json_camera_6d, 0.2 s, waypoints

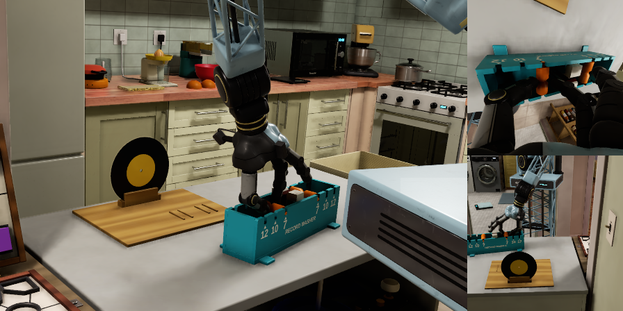R 75 89 1198, 22 81 54, 59 -55 59, 23, tips 0 -26 175, 30 96 175, 0 21 178, -30 96 176. Camera 486, 7 -97 -25
{"arm": {"position": [0.075, 0.089, 1.198], "rotation": [-0.779, -0.193, 0.597, 0.589, -0.552, 0.590], "gripper": 0.023, "thumb": [0.000, -0.026, 0.175], "index": [0.030, 0.096, 0.175], "middle": [0.000, 0.021, 0.178], "ring": [-0.030, 0.096, 0.176]}}

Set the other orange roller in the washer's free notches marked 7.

{"arm": {"position": [0.074, 0.054, 1.191], "rotation": [-0.811, -0.178, 0.557, 0.550, -0.554, 0.624], "gripper": 0.020, "thumb": [0.000, -0.024, 0.175], "index": [0.030, 0.106, 0.170], "middle": [0.000, 0.020, 0.178], "ring": [-0.030, 0.106, 0.171]}}
